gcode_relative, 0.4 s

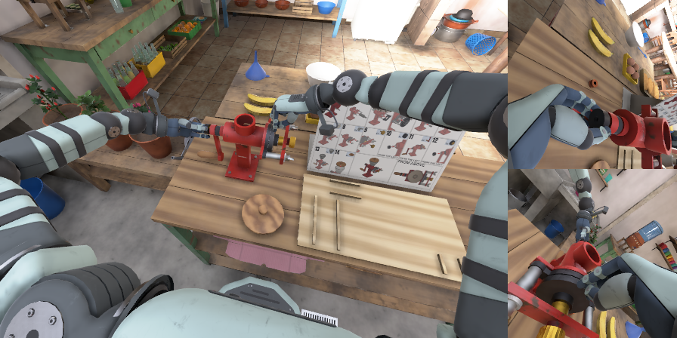R 543 49 221, 5 25 -97, 16 95 26, 0, tips 14 43 98, 23 41 105, 4 35 99, -8 34 51. L 537 265 170, 1 -100 0, -70 -1 72, 23, tips 14 -22 104, 18 -58 105, 3 -57 105, -11 -52 103. Base. Camera 122 19 606, 56 13 -82, 23 -97 0

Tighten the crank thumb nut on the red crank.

T1 G91 G1 X0.2 Y-0.5 Z-0.1 A0.0 B0.0 C0.0 S0.1
T2 G91 G1 X1.0 Y0.0 Z-0.3 A0.2 B-7.3 C0.0 S8.8
T2 M100 (thumb) 0.4 -3.1 -1.0
T2 M100 (index) -0.4 1.6 -0.1
